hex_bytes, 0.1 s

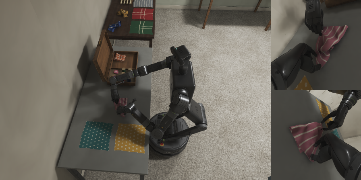R -220 1521 1067, -22 97 -10, 42 0 -91, 18, tips 15 23 125, 15 69 126, 6 43 75, -10 40 66, -21 39 60. L -146 1510 924, 0 100 0, 86 0 -52, 19, tips 15 -23 125, 15 -71 125, 6 -44 74, -10 -40 66, -21 -39 60. Base. Camera 2336, -1 78 62, 100 2 0

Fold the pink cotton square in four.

800800800800800800CA980080080080080080080080080080080080080080080080480280C800800800CD4800800800800800800800800800800800800800800800800800800
